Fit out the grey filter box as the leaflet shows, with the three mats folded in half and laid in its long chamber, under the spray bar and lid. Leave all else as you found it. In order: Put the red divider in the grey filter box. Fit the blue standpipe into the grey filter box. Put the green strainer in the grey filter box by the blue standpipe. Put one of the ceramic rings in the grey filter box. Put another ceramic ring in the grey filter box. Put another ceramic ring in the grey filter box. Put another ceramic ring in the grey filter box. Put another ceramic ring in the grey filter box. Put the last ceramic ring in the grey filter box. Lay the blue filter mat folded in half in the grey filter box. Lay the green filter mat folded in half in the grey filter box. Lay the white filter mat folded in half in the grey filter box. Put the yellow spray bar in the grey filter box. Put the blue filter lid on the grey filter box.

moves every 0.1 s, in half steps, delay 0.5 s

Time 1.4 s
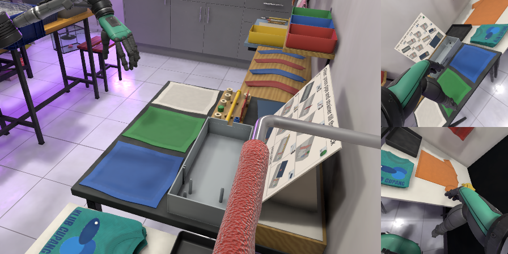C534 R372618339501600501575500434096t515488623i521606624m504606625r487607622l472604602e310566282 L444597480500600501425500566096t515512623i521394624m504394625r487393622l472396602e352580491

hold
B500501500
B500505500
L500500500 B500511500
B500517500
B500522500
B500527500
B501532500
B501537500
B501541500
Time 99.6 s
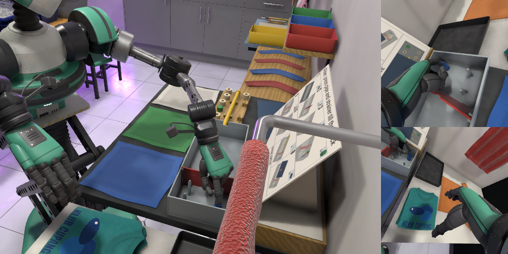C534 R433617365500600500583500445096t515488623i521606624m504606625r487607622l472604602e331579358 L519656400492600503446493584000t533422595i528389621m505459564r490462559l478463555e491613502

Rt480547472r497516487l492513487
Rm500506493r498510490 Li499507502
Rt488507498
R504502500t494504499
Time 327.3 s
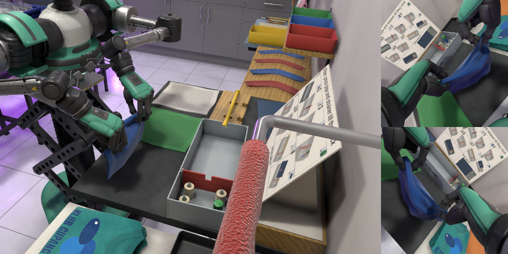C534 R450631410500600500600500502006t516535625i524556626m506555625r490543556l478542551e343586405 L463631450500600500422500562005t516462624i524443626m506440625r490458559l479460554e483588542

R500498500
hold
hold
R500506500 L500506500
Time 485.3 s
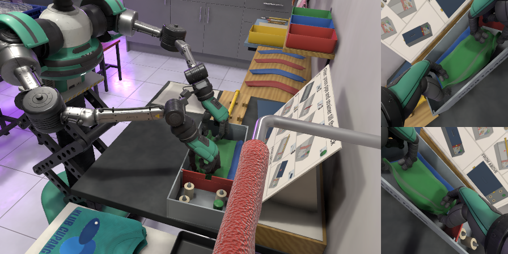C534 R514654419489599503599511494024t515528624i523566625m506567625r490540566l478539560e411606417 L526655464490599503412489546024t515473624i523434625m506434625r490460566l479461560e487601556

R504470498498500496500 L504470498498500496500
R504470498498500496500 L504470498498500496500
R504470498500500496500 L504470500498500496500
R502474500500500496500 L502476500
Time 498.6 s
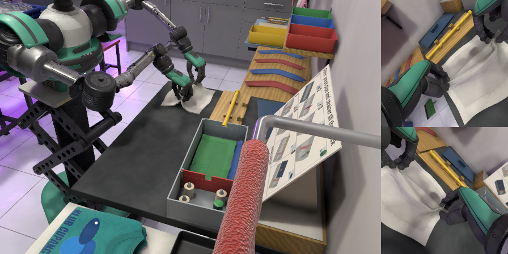C534 R498655526500600500599500487007t516538623i524559625m506559624r490543556l478542551e435611454 L512655571500600500414500550001t516460622i523443625m506444624r490457556l478458551e437582644

R500476498e507472495 L500476500500498500500
R498470498e511460493 L500468498
R498460498e509460493 L500458498
R498450496e509458493 L500450496
R501446494e507452491 L499448494
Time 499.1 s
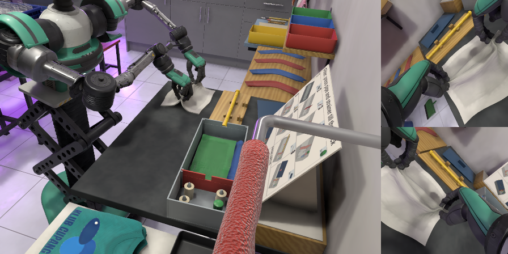C534 R498654526500600500599500487007t516538623i524559625m506559624r490543556l478542551e435611454 L512654571500600500414500550001t516460622i523443625m506444624r490457556l478458551e437582644

R499450492e505458490 L499450492
R499450492e501468490 L499450490
R497452488500500500500 L497454486500500498500
R498456482 L496458481m500505498
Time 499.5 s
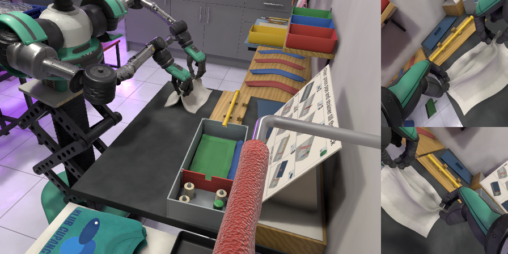C534 R498646526500600500599500487007t516538623i524559625m506559624r490543556l478542551e437602452 L512646570500600500413500549001t516460622i523443625m506444624r490457556l478458551e435581644

R496462476500500498500 L496464476
R497470472 L495472469500498498500
R495476465498498498500 L493478465
R494482459 L490484459498500498500
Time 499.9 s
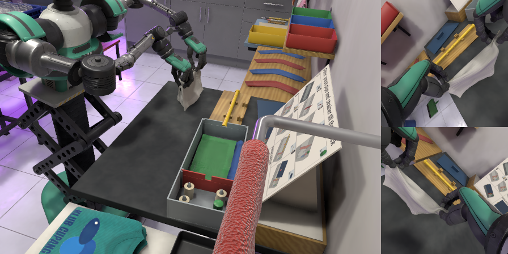C534 R498637525500600500599500487007t516538623i524559625m506559624r490543556l478542551e438596451 L512637569500600500413500549001t516460622i523443625m506444624r490457556l478458551e435581644

R492488455 L490488455
R491494451500498498500 L489492453
R491496449 L489494451500500498500
R491496449 L487496448
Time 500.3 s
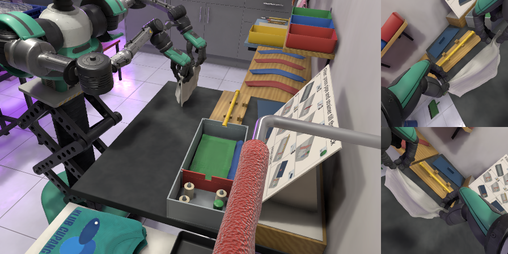C534 R497629519501600500599499487007t516538623i524559625m506559624r490543556l478542551e437593447 L511630563502600500413502549001t516460622i523443625m506444624r490457556l478458551e437582643

R491496449498498498500 L487498448498498498500
R491496449 L489496449498498498500
R491496449 L489496449
R491496449500498500500 L489496449500500498500
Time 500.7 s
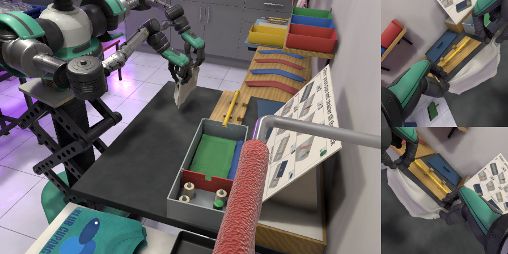C534 R495627510503600499599497489006t516538623i524559625m506559624r490543556l478542551e433593439 L509628554503600499413503549001t516460622i523443625m506444624r490457556l478458551e444583641

R491496449500498498500 L489498451500500498500
R491496449500498498500 L489496451
R491496449498498498500 L489496449498500498500
R493498447 L489498449e544508460
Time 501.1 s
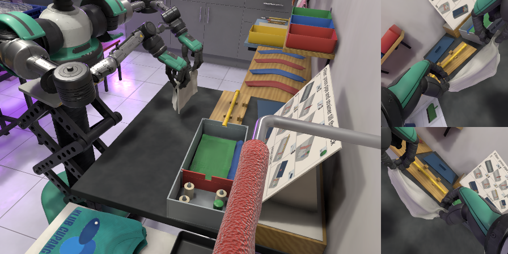C534 R493626498504600498599496490006t516538623i524559625m506559624r490543556l478542551e426594428 L507627542504600499412505548001t516460622i523443625m506444624r490457556l478458551e455586636

R493498447500498498500 L491498449500500498500
R495498447 L493498449500498496500
R495498447500498498500 L493498449
R495500447t500509497 L495500449
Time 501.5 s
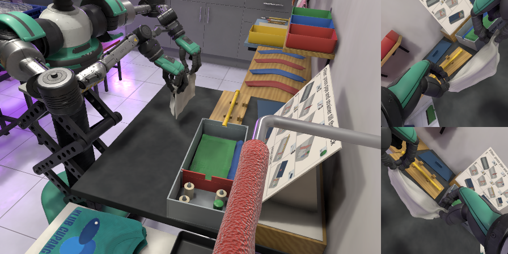C534 R492626489505600498599495491006t516538623i524559625m506559624r490543556l478542551e421595422 L505627533505600499412505548001t516460622i523443625m506444624r490457556l478458551e463589631

R495500449498500498500 L495500449498500498500
R497500449 L495500449i499507498
R497500449 L495500449500500498500
R497500447500500498500 L495498447500500498500t501491497
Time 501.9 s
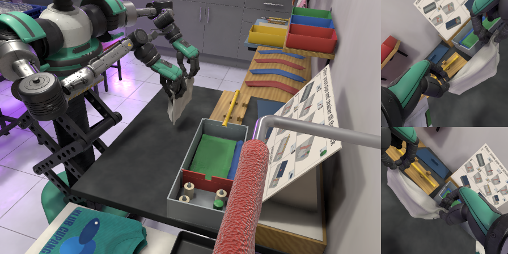C534 R490625478507600498599493492006t516538623i524559625m506559624r490543556l478542551e413595415 L503627523507600498412507547001t516460622i523443625m506444624r490457556l478458551e472591622

R497498447e460494480 L495498447e527500446
R495498447498500498500e460492480 L495500449498500498500
R495498447498500498500 L495500449498500496500
R495500447 L493500449
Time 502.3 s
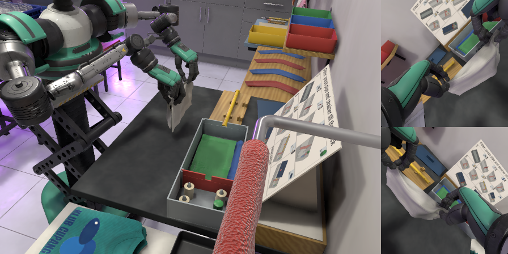C534 R489626467508600497599492492006t516538623i524559625m506559624r490543556l478542551e403596409 L502627511508600498412508547001t516460622i523443625m506444624r490457556l478458551e481594608

R497500447500500498500 L495498449
R497500447 L495498449498498498500
R497500447500498498500 L495500449
R495500447 L495500449
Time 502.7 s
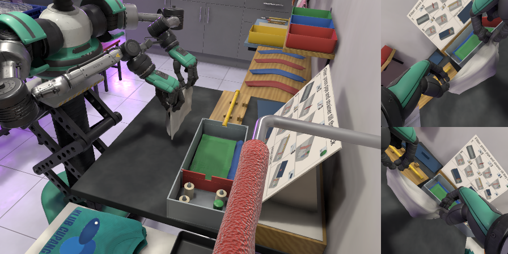C534 R488625457509600497599491492006t516538623i524559625m506559624r490543556l478542551e397595406 L501627501510600497412510547001t516460623i523443625m506444624r490457556l478458551e485594600

R495498447498500498500 L495498447500500498500
R497498449498500498500 L495498449e505492446
R497500449 L495500451498500496500
R496500455500500498500 L496500455
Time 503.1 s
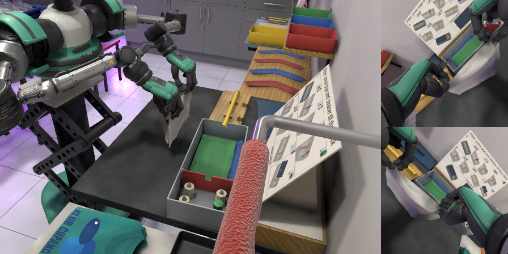C534 R488626446510599497599490493006t516538623i524559625m506559624r490543556l478542551e390595404 L500627491511599497412511546001t516460623i523443625m506444624r490457556l478458551e488595589

R496500461500500498500 L496500463
R499498472 L497498474
R498498480 L498498482
L499500490
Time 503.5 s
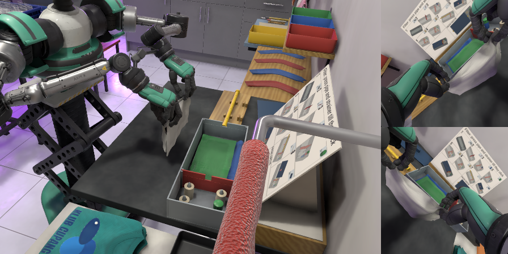C534 R487625436511599496599488494006t516538623i524559625m506559624r490543556l478542551e383595402 L500627480512599497412512546001t516460623i523443625m506444624r490457556l478458551e490595577

R500500498
R500500500
hold
hold
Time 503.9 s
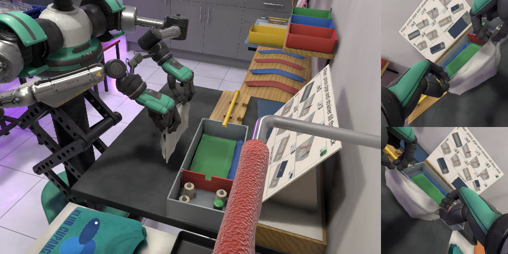C534 R486625428512599497599488494006t516538623i524559625m506559624r490543556l478542551e379595401 L499627473513599497412513546001t516460623i523443625m506444624r490457556l478458551e490594570

hold
hold
hold
hold
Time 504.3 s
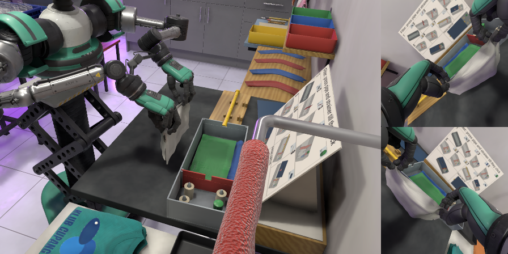C534 R486626428512599496599488494006t516538623i524559625m506559624r490543556l478542551e378595401 L499627472513599496412513546001t516460623i523443625m506444624r490457556l478458551e490595568

hold
hold
hold
hold
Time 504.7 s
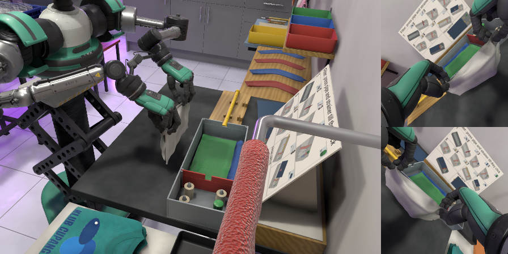C534 R486626428512599496599488494006t516538623i524559625m506559624r490543556l478542551e378595401 L499627472513599496412513546001t516460623i523443625m506444624r490457556l478458551e490595568

hold
hold
hold
hold
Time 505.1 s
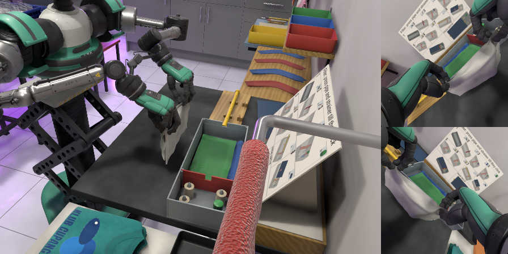C534 R486626428512599496599488494006t516538623i524559625m506559624r490543556l478542551e378595401 L499627472513599496412513546001t516460623i523443625m506444624r490457556l478458551e490595568

hold
hold
hold
hold
